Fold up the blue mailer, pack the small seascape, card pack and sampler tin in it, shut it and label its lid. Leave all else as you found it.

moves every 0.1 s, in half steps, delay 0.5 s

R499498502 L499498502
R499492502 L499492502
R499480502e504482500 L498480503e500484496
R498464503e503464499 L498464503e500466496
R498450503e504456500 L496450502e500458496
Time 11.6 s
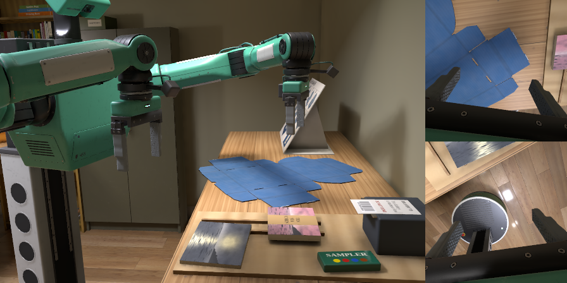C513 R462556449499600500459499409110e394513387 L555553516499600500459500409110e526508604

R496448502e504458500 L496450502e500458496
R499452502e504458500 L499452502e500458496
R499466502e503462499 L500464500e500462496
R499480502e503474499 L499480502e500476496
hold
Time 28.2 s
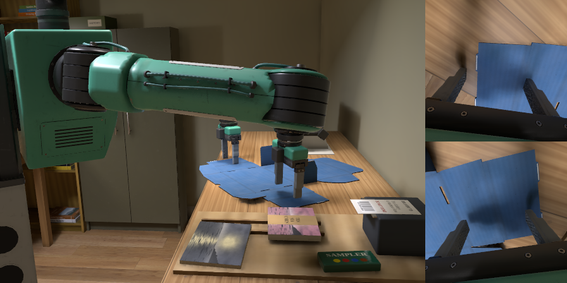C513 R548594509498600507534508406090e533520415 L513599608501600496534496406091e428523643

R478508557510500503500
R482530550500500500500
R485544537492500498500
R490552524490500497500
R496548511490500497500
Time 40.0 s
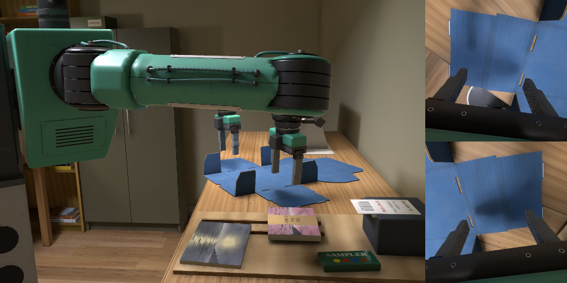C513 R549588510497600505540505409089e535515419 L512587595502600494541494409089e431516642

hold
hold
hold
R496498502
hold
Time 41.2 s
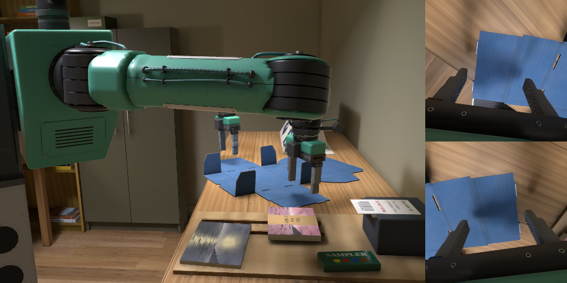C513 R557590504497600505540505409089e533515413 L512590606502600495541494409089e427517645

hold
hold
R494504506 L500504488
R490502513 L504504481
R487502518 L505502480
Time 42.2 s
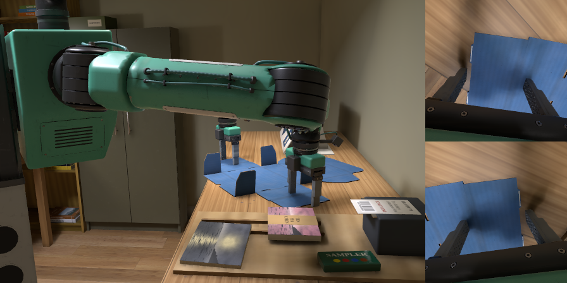C513 R557599504499600503541504409090e534519416 L512599604502600496541496409090e429522643

R486450527518498508500
R483446532526500511500
R478446541531498514508
R472450551535498516500 L501502491497500498500
R468472562530498513500e501508505
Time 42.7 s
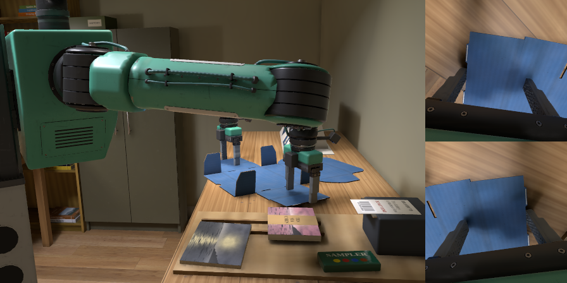C513 R556597506499600504541504409092e534518416 L513599603501600497541496409091e430522642

R466500566521500508500e509510524
R469532561511500504510
R474558547501500503500 L500502493
R484584528495500501493
R493572516497500498500
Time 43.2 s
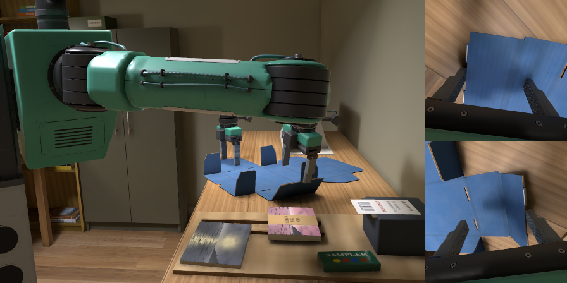C513 R553582513490597523540525412091e532517412 L513599604502600497541496409091e430522642

R495534509
R497510498498500499500
R507484476493500496500
R517472456485500494500
R519500453485500494500
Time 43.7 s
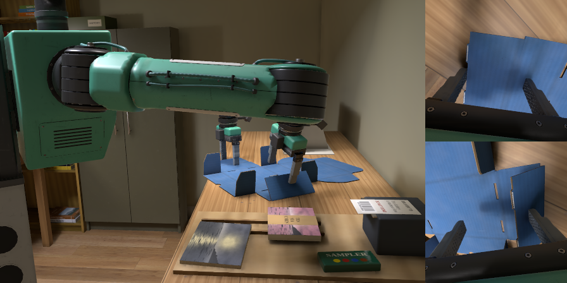C513 R546590527488596526539529413091e536520423 L513599604501600496541496409090e430522642

R515536467487500495500
R502540492490500497500
R494522515
R491508515 L501502494
L501500491
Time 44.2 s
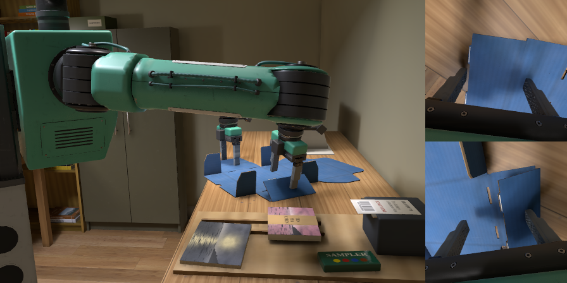C513 R549591522492598518540519411090e536519422 L513599603502600496541496409090e430522642

L502492489
L502482489
L504468486493502496500
L505462484491502495500
L505472484
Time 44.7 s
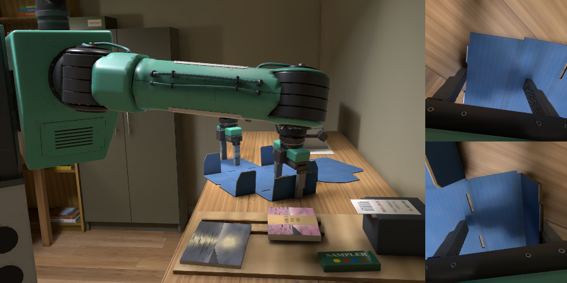C513 R550598520495599511541512409092e536520425 L513599603501600497542496409090e430522642

L503488488
hold
hold
L505476480485500494500
L511454469472500488500e482498510
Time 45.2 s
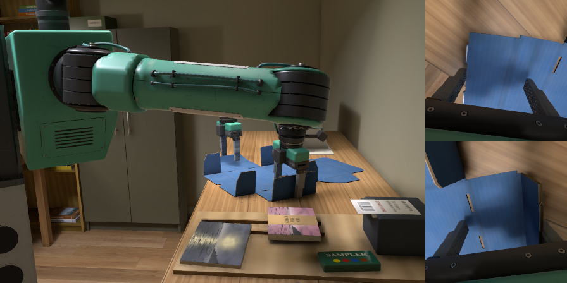C513 R550598520495599510541511409092e536520425 L513593602502600495541494409091e429520643

L515446455467500485500
L521452445465502484500
L524478435472502488500
L525510434484500493500
L522540439492500498500
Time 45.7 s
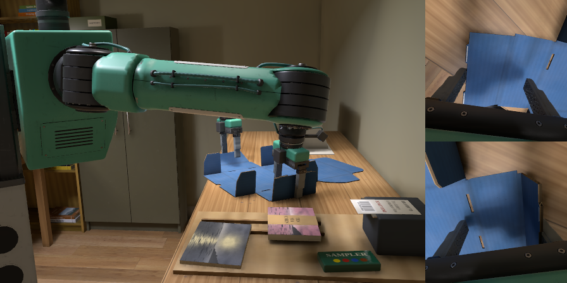C513 R550598520495599510541511409092e536520425 L514590601504600491541491409092e428519644

R495498509 L516566454500500500500
R501492498 L508582475505500503503e531530474
R506478485 L505554487506500501500e526512480
R507450476 L498528492504500500500e514512488
R505420475 L496504500e505506496
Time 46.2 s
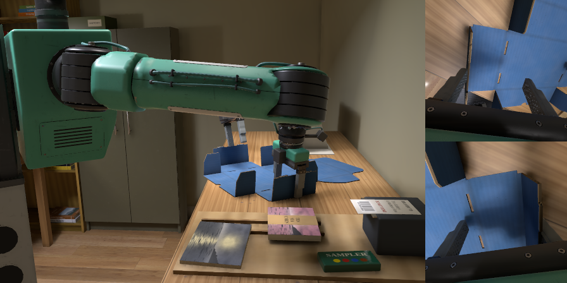C513 R550598520495599511541512409092e536520425 L520579588514595471539468414087e428520643

R501402482501500498500 L486472520502500501500
R493402489501500494473e497458482 L478440541505500503500
R466436491501500475500 L476414548510500503500
R434478489500502456462 L476410544514504504497
R416502492505504449500 L482432526521518501500
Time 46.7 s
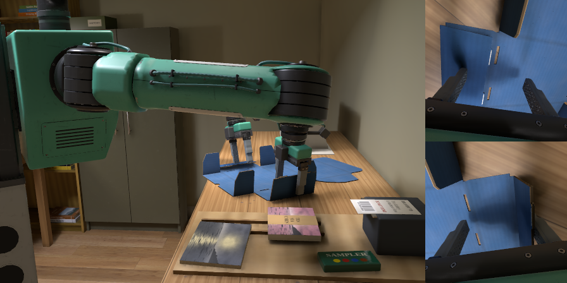C513 R551593518494599512541514410090e536518422 L523593581511596476540473412089e436525638

R410510498511504451489 L490460508525534494497
R406516505513502450500 L497480498526544492500
R412514508514502453500 L499488495526546492500e516472489
R440504506511502469500 L498492492523546493500
R470500503506500485500 L498492487520548493500
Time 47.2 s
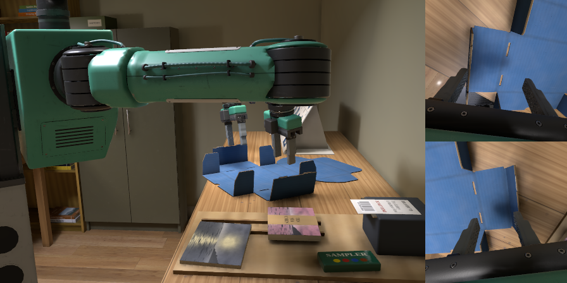C513 R544574514513598514542507410049e533509414 L518577591509598483539481410086e431515642

R491500499 L500494484517550494500
R497500498500500500497 L500496484516552496500
R498498499500500500497 L501498487515550498500
L502500485514550499504e513486489
L501500482514550499500e513486489
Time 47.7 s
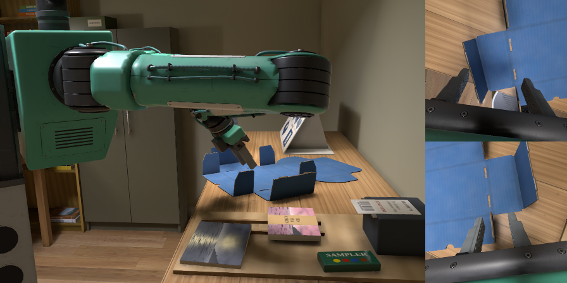C513 R522577515552582524542500409038e536515421 L517571591512599502500502400083e434507641

L501498482514550499503
L500500484513550501500
L502500485512550500503
L503500483512552500500
L501500482512548500500
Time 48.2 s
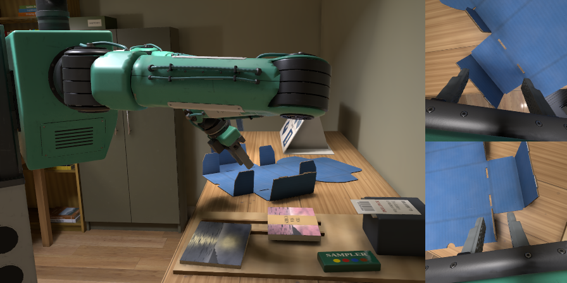C513 R521577515554581525542500409035e536515422 L518570587518598510453517413086e436504638

L499500490507528500500
L498498496503510499500
L497498501
hold
hold
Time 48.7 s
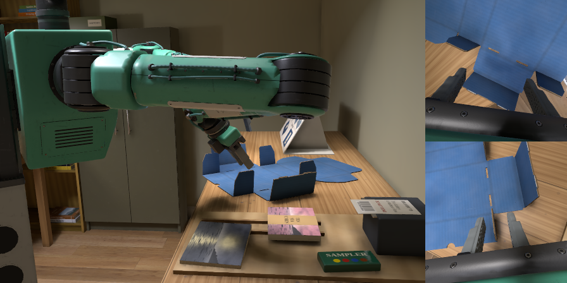C513 R521577515554581525542500409035e536515422 L520571582524596511418526449092e438503637

hold
R498500499
hold
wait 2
R493518503506502501496
R490536506513502501490
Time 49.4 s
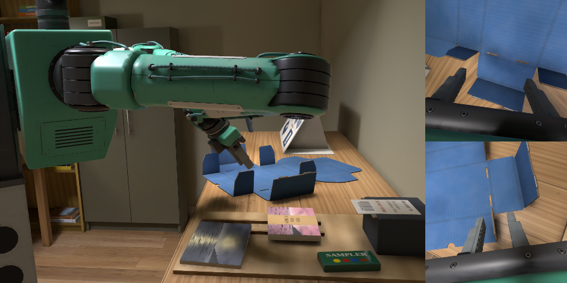C513 R521577515554581525542500409035e536515422 L520571581525596512412528461092e439502636

R493540508512502500500
R500534507509502501495
R508530510
R513524510502500501480
R508514507
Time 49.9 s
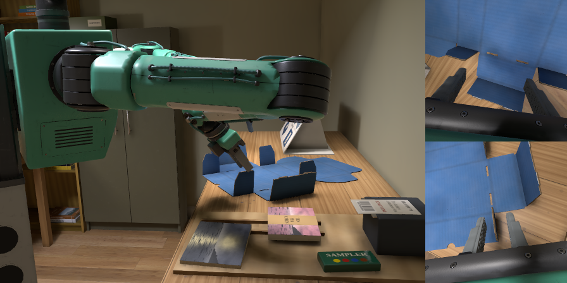C513 R520580515553580527541503409025e536517421 L520571581525596512412528461092e439502636

hold
hold
R500504500498500503500
R508504502490500520500
R515504506482500538500e505462503
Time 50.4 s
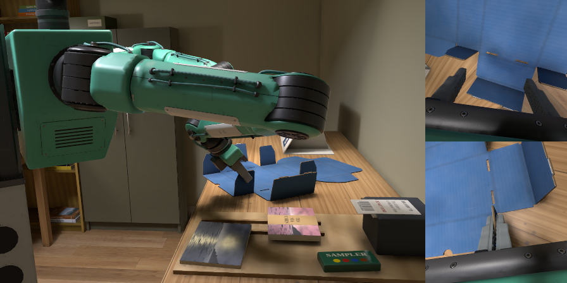C513 R522588518553579531540509409002e535523421 L520571581525596512412528461092e439502636

R518504508480500546500
R520506510478500549500
R519508507478500549500
R518510508478502549500
R518510508479502548500
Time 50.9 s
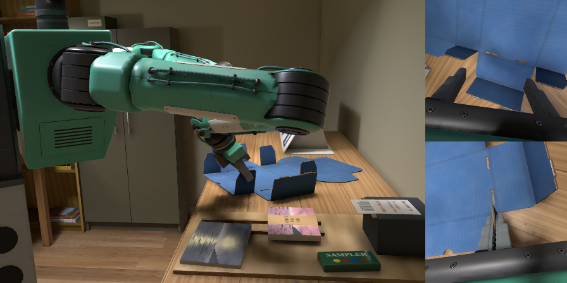C513 R523588518545585528540509409003e535522420 L519570580526596512412528461092e439502636

R518514508479500548500
R518516508480500546500
R516518507481500544500
R515520509481500544500
R514522508482500543500 L497504501
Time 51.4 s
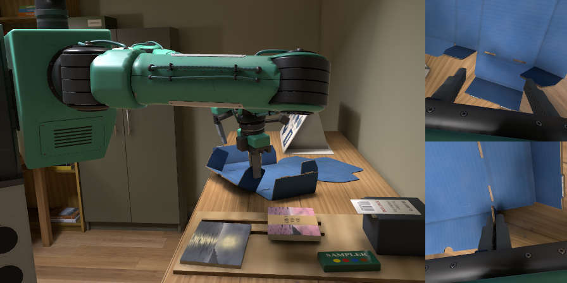C513 R528588520503600508536507407002e536514424 L520571581525596512412528461092e439503636

R512524507482500543500 L496514502
R509524508483500541500e497536568 L495524504499500502500
R502518504491500523500e498522543 L495516504
R496512502500502504500e499510513
hold
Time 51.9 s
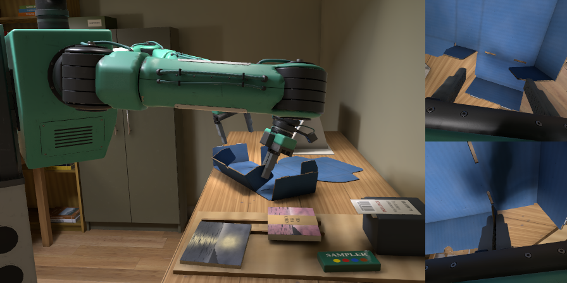C513 R534590523457590488534503406002e539519438 L520571581526596512412528461092e439502636

R494508499
L498500499
L500502500
L503510502e504504498
L505520503501500498500e504504498
